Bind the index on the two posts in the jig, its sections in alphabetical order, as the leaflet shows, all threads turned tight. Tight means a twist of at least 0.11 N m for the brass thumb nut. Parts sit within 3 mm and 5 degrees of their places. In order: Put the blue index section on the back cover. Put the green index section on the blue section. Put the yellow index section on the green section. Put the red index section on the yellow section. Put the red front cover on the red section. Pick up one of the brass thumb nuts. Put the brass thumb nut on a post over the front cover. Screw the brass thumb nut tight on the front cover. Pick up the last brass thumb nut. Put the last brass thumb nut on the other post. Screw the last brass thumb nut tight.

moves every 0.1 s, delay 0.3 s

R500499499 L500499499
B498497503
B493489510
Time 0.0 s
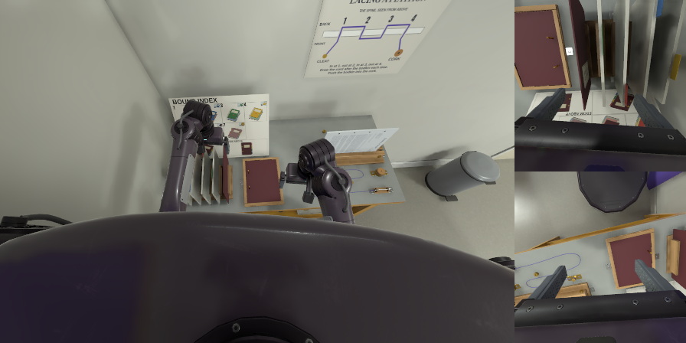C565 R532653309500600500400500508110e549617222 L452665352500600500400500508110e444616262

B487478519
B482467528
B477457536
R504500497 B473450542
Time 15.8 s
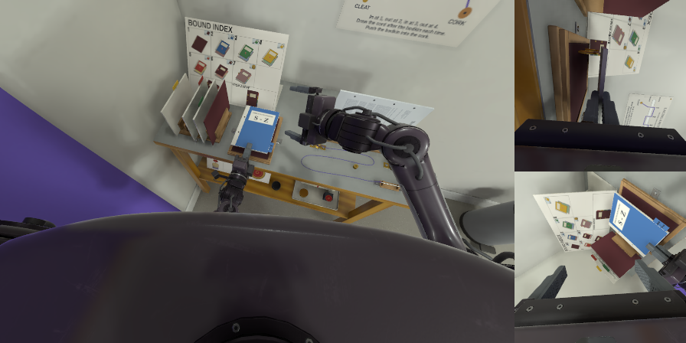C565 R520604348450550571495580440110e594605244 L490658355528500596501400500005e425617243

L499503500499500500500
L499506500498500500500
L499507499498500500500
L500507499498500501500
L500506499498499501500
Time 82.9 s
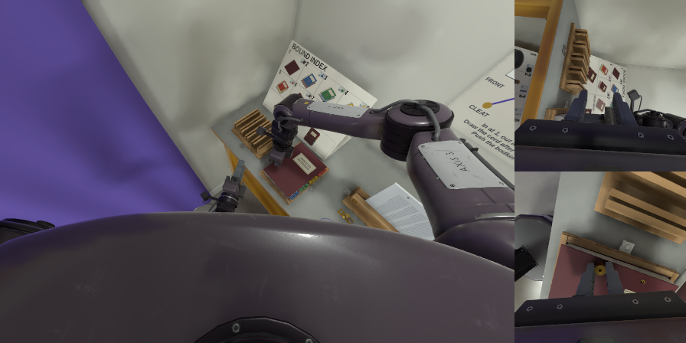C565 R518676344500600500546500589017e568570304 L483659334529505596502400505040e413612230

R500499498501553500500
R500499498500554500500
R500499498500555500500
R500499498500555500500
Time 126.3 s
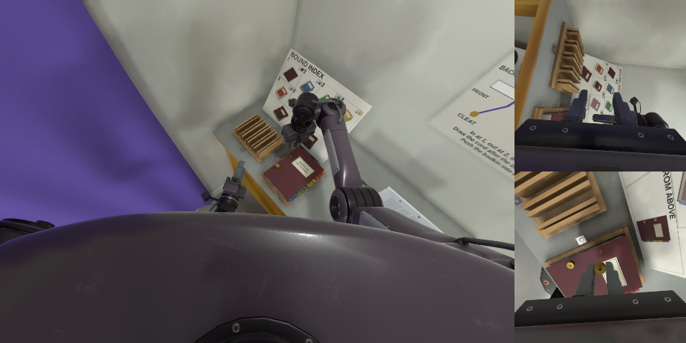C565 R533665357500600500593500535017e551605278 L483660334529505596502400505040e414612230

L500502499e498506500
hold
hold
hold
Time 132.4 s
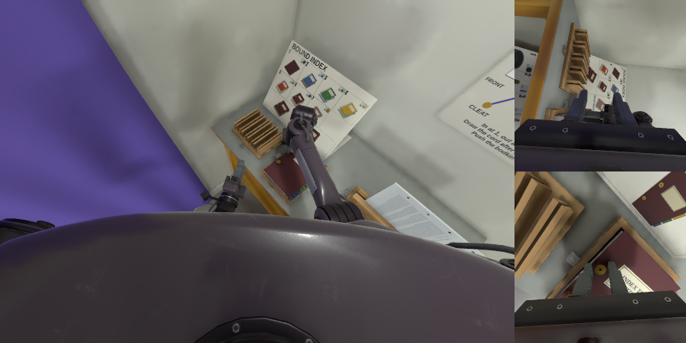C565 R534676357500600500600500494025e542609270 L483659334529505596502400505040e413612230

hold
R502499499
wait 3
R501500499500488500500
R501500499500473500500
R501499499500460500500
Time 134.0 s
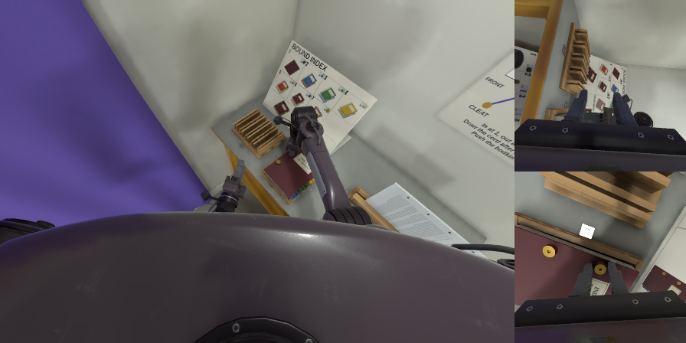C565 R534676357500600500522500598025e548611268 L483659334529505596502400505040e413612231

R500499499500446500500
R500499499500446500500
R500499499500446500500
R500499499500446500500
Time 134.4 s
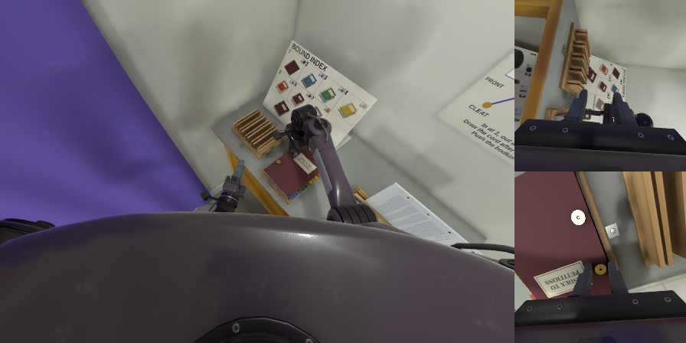C565 R534676357500600501443500582025e551610270 L483659334529505596502400505040e413612230

R500499499500446500500e511489518
R501500499499446500500
R501499499499446500500
R500499499500446500500
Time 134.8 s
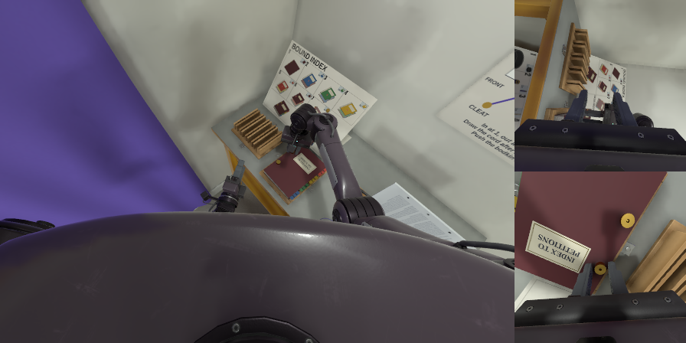C565 R534676357500600501401500513025e555607275 L483659334529505596502400505040e413612231

R500499499500446500500
R500499499499446500500
R500499499499446500500
R500499499500446501500
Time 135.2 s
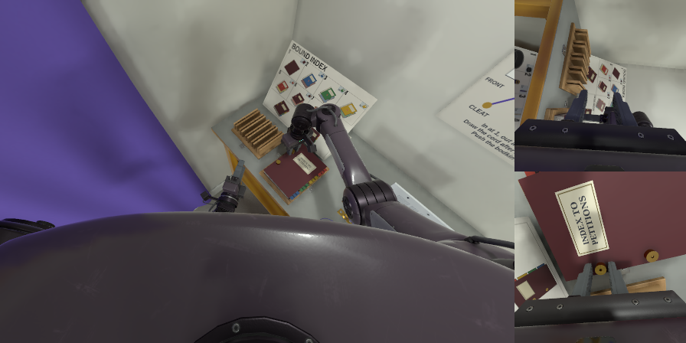C565 R534676357500600500424500435025e560602282 L483659334529505596502400505040e413612230

R501499498500446501500
R501499498500445500500
R500499499500445500500
R499498500500446500500
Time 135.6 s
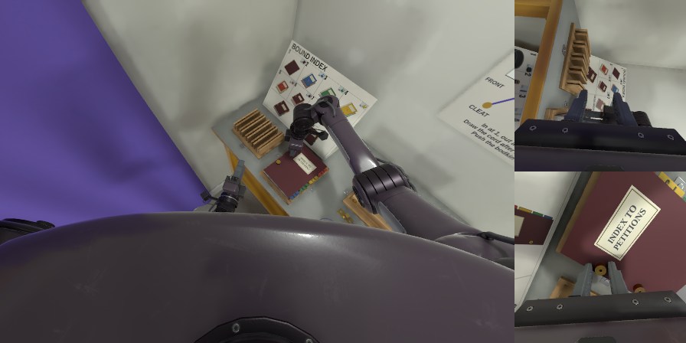C565 R534676357500600500486500401025e563597286 L483659334529505596502400505040e413612230

R500498499501446500500
R501499499500446500500
R500499499500446500500
R499498499500446501500
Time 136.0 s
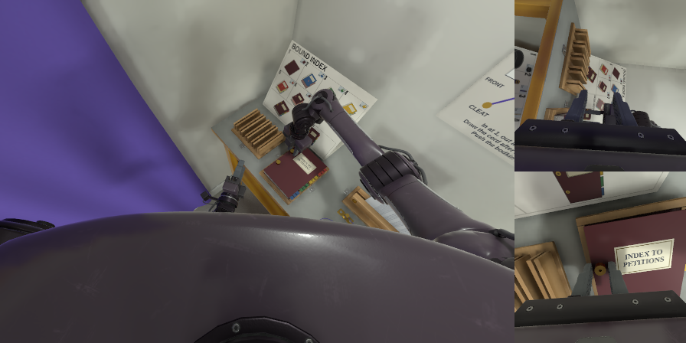C565 R534676357500600500565500424025e566592291 L483659334529505596502400505040e413612230

R500499499500447500500
R500499499500456500500
R500499499500468500500
R500499499500482500500
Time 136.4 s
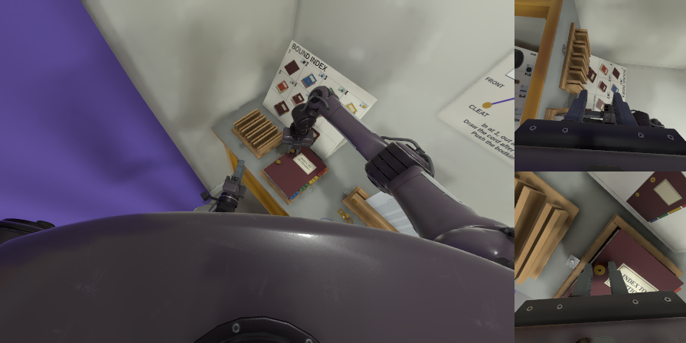C565 R534676357500600500600500506025e569586294 L483659334529505596502400505040e413612230

hold
hold
R500499498500501501475
hold
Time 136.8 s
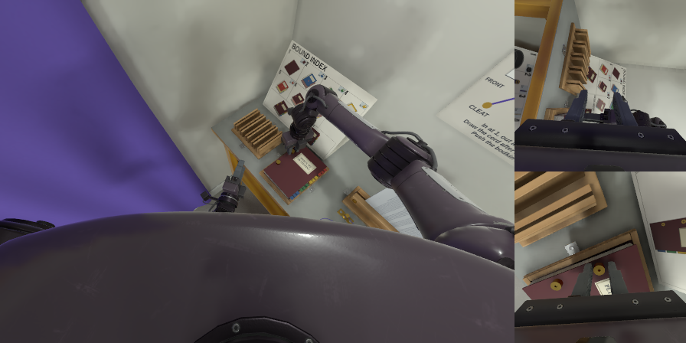C565 R534676357501600500593500536025e569585295 L483659334529505596502400505040e413612230

R500500498500500500500
hold
R501499499
hold
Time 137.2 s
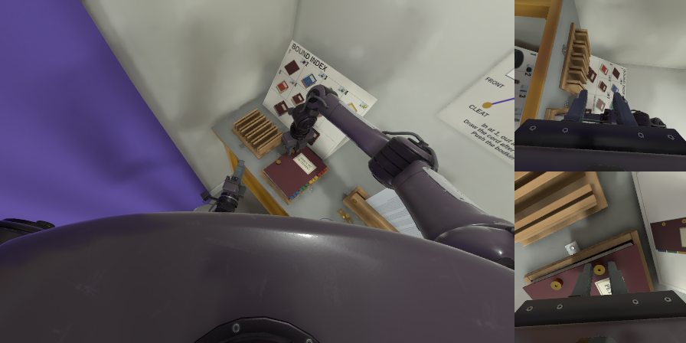C565 R534676357500600500593500536017e569585295 L483659334529505596502400505040e413612230

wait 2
R501499499500513500500
R501499499500527500500
R501499499500540499500
R501499499500549499500
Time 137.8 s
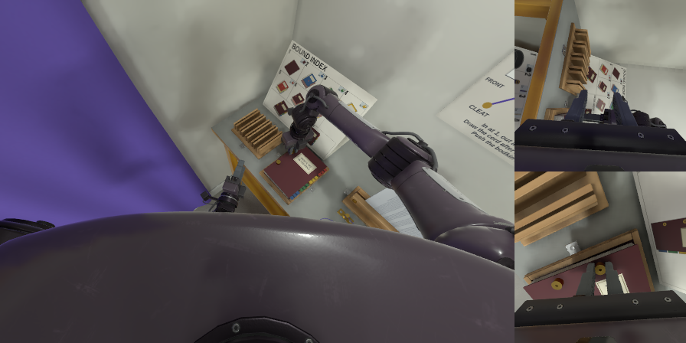C565 R534676357500600500594500533016e569585295 L483659334529505596502400505040e413612230

R501499499500553500500
R501499499500555500500
R501499499500555500500
R501499499500555500500
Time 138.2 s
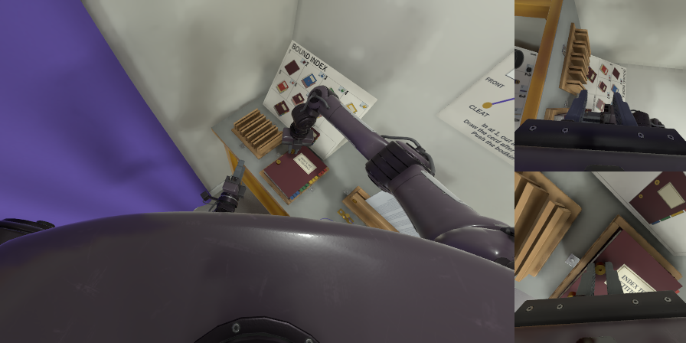C565 R534676357500600500598500480016e569588294 L483659334529505596502400505040e413612230

R501499499500555500500
R501499499500554499500e491511492
R501499499500554499500
R501499499500555500500
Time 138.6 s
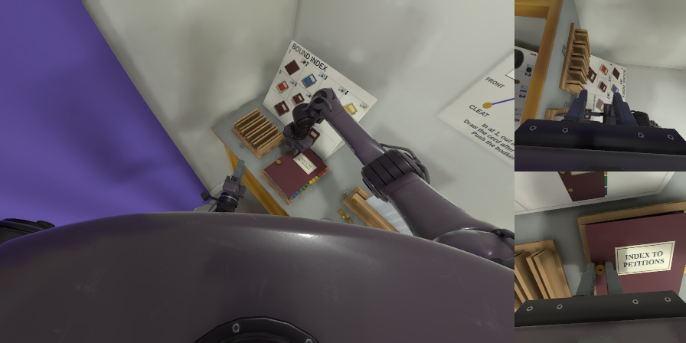C565 R534676357500600500541500409016e567593290 L483659334529505596502400505040e413612230

R501499499500555500500
R501499499500555500500
R501499499500554500500
R501499499500554500500
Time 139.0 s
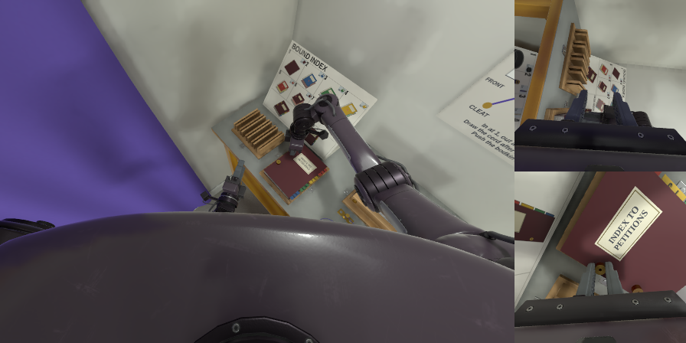C565 R534676357500600500460500408016e563598285 L483659334529505596502400505040e413612230

R500499499500555500500
R501499499500555500500
R501499499500554500500
R501499499500554500500
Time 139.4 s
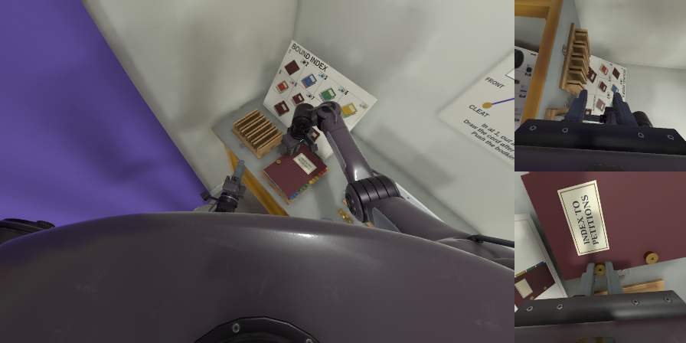C565 R534676357500600500405500468016e558604279 L483659334529505596502400505040e413612230

R501499499500554500500
R501499499500554500500
R501499499500554500500
R501499499500554500500
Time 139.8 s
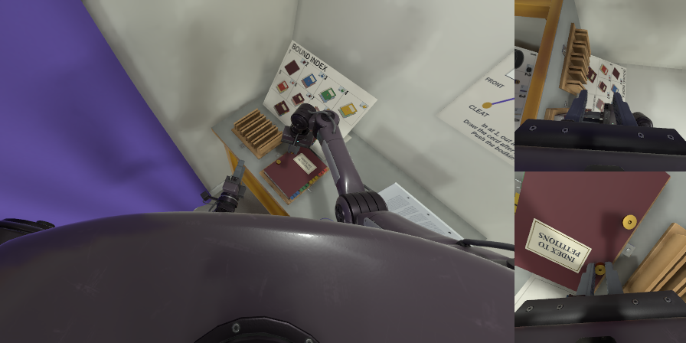C565 R534676357500600500413500549016e553608273 L483659334529505596502400505040e413612230

R501499499500554500500
R501499499500554500500
R501499499500554500500
R500499499500555500500
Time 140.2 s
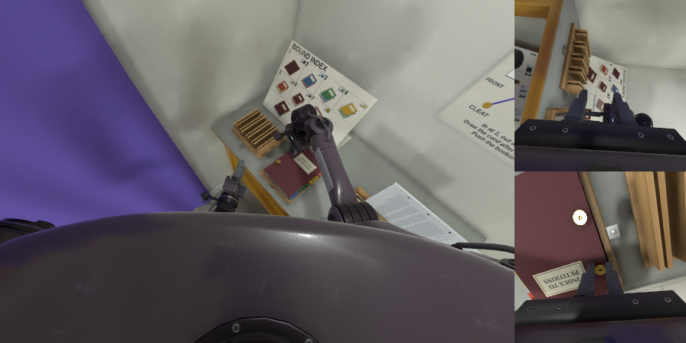C565 R534676357500600500477500597016e550610269 L483659334529505596502400505040e413612230

R501499499500554500500
R501499499500554500500
R501499499500554500500e494498504
R501499499500553500500
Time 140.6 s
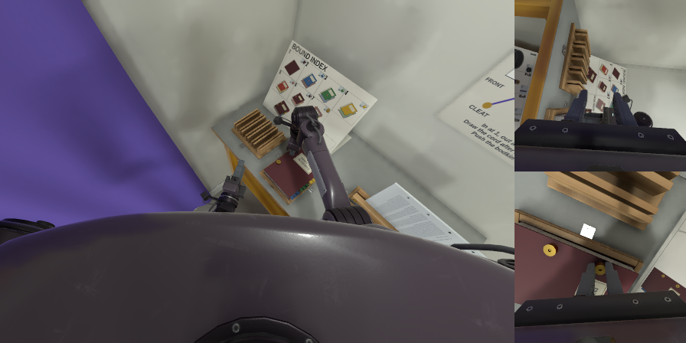C565 R534676357500600500557500582016e546611268 L483659334529505596502400505040e413612230

R501499499500544500500
R501499499500532500510
R501499499500517500509
hold
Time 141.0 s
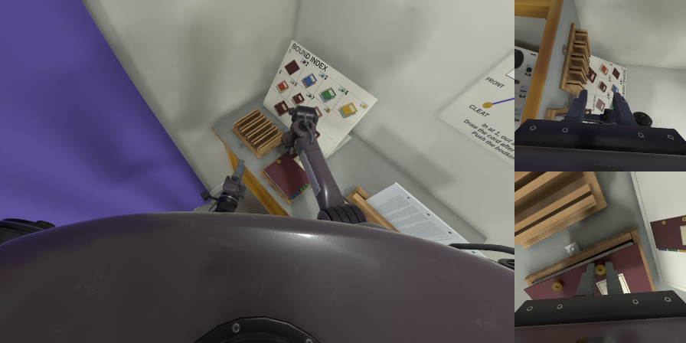C565 R534676357500600500597500524016e544610269 L483659334529505596502400505040e413612230

R500499499500500500500
hold
hold
hold
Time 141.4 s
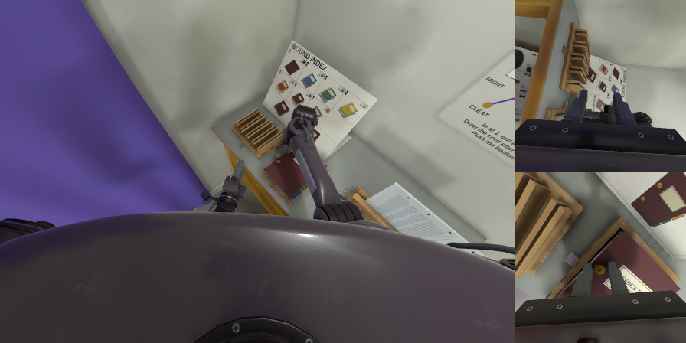C565 R534676357500600500600500494025e542609270 L483659334529505596502400505040e413612230

hold
R501499499500488500500
R501500499500473500500
R500500499500460500500
R500499499500451500500
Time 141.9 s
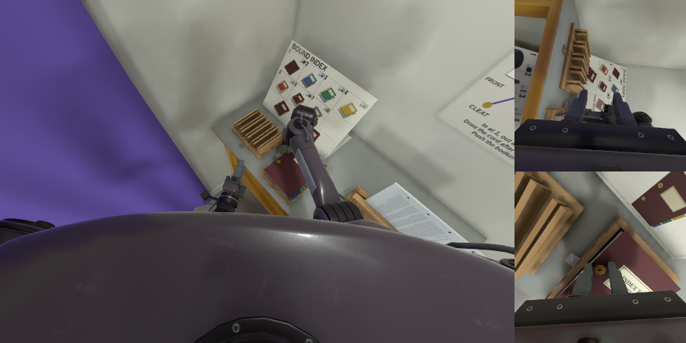C565 R534676357500600500600500496025e542609270 L483659334529505596502400505040e413612230

R501499499500446500500
R501499499500445501500
R501499499500446501500
R500500499500446500500
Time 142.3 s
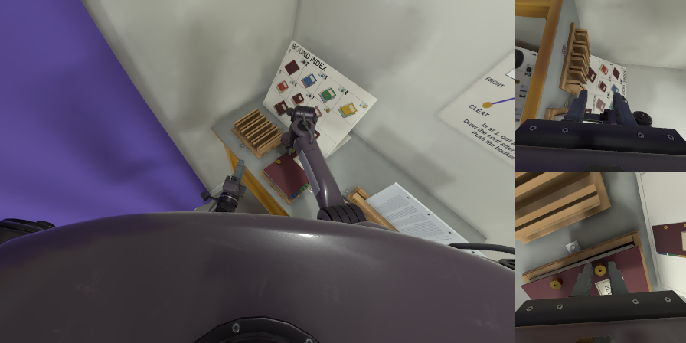C565 R534676357501600500582500557025e546610268 L483659334529505596502400505040e413612230

R500500499500446500500
R500499499500446501500
R501499499500446501500
R500499499500446500500e509495509
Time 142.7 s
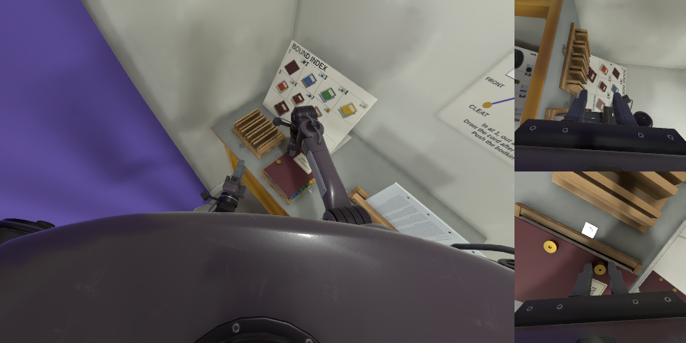C565 R534676357501600500512500599025e549610268 L483659334529505596502400505040e413612230

R500499499500446500500
R501499499500446501500
R500499499500446501500
R500499499500446500500
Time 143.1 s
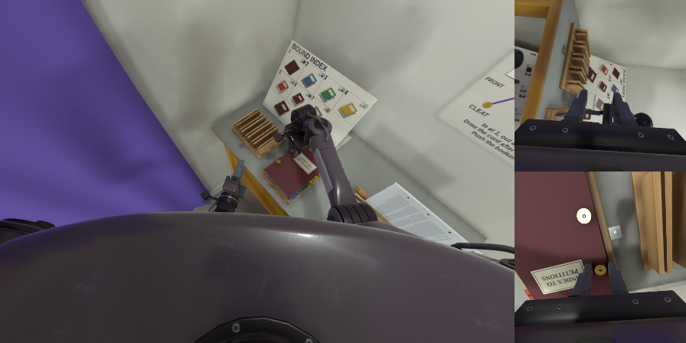C565 R534676357500600500434500576025e552609271 L483659334529505596502400505040e413612231

R500499499500446500500e512487519
R500499499500446500500
R501499499500446500500
R500499498499446500500
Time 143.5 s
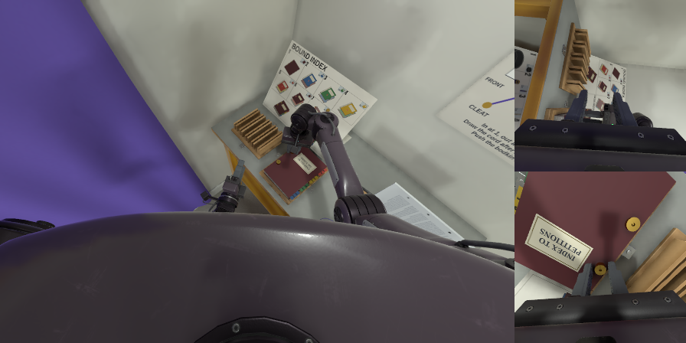C565 R534676357500600500400500502025e556606277 L483659334529505596502400505040e413612230

R500499499499446500500
R501499499500446500500
R500499499500446500500
R500499499500446500500
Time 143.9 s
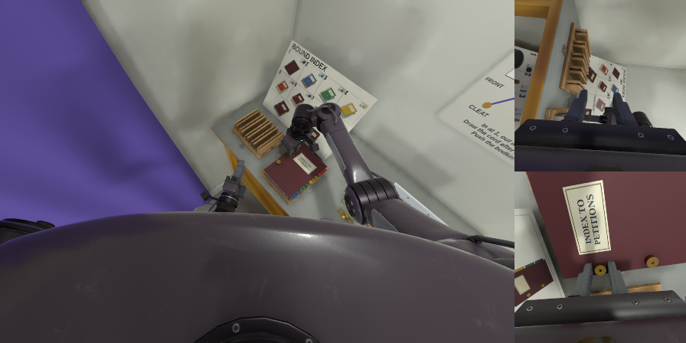C565 R534676357500600500431500427025e561600284 L483659334529505596502400505040e413612230

R500498499500446500500
R501499498500445500500
R500499499500445501500
R500499499500446501500
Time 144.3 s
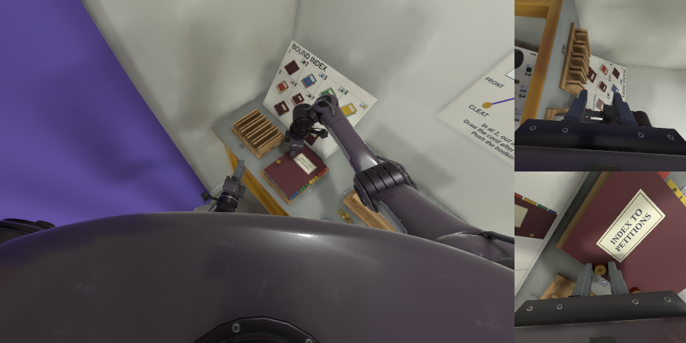C565 R534676357500600500507500400025e565594289 L483659334529505596502400505040e413612230

R500498499500446500500
R500499499500445500500
R500499499500446500500
R500499499501448500500
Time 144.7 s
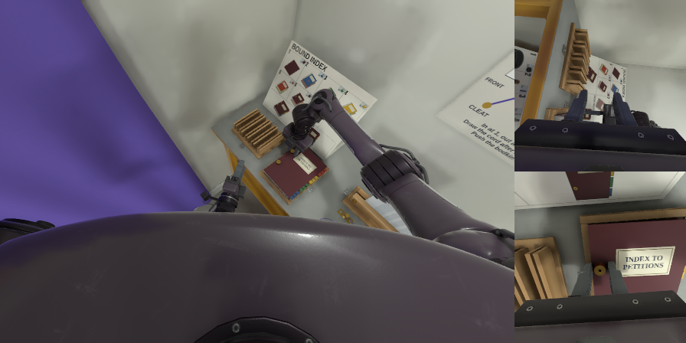C565 R534676357500600500579500438025e568590292 L483659334529505596502400505040e413612230

R500499499501456500500
R500499499500467500500
R500498499500482500500
hold
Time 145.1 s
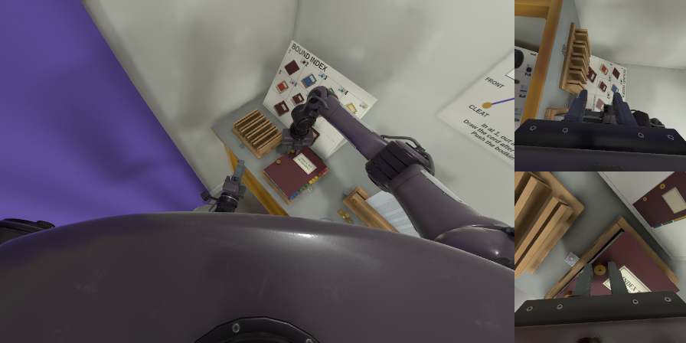C565 R534676357500600500599499514025e569586295 L483659334529505596502400505040e413612230

hold
R500500498500501500475
hold
hold
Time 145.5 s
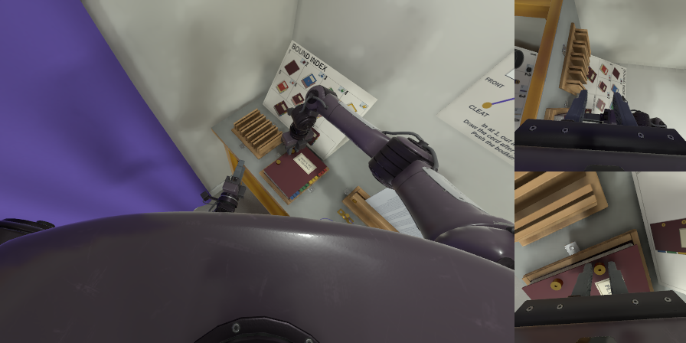C565 R534676357500600501593499536025e570585295 L483659334529505596502400505040e413612230

R500499499
hold
hold
hold
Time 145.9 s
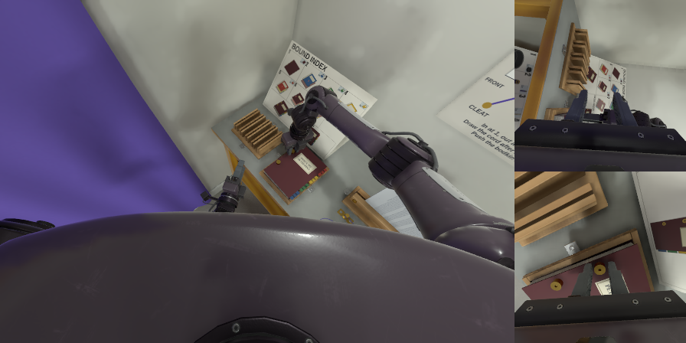C565 R534676357501600500593499536021e570585295 L483659334529505596502400505040e413612230

hold
R500499499500512500500
R500499499500527500500
R500499499500540500500
R500499499500549500500
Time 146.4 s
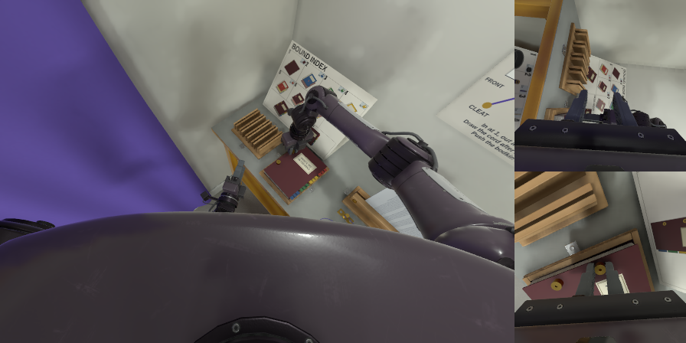C565 R534676357500600500596500529017e569585295 L483659334529505596502400505040e413612230

R501499499500554500500
R501499499500555501500
R501499499500555500500
R501499499500554500500
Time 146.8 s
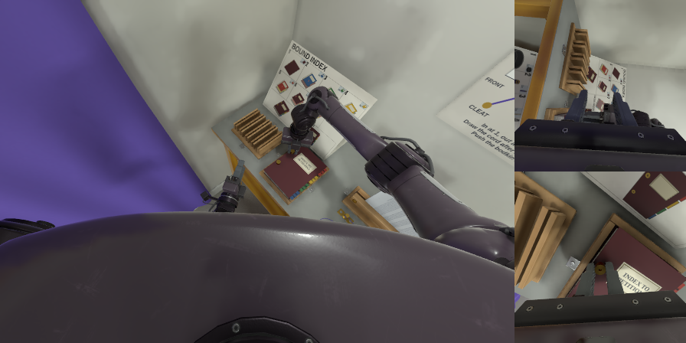C565 R534676357500600500592500460017e568588293 L483659334529505596502400505040e413612230

R501499499500554500500
R501499499500555500500
R501499499500555500500e492512491
R501499499500554500500
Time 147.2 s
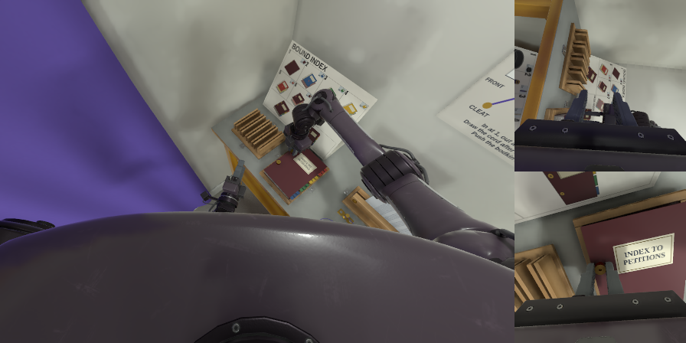C565 R534676357500600500532500405017e567592290 L483659334529505596502400505040e413612230

R501499499500554500500
R501499499500555500500
R501499499500555500500
R501499499500554500500
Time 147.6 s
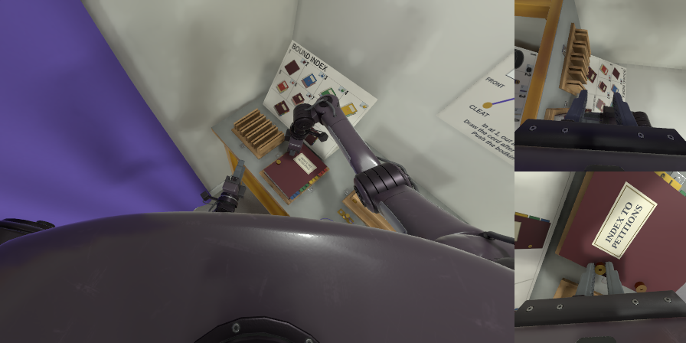C565 R534676357500600500451500413017e563598285 L483659334529505596502400505040e413612230

R501499499500554500500
R501499499500555500500
R501499499500555500500
R500499499500554500500
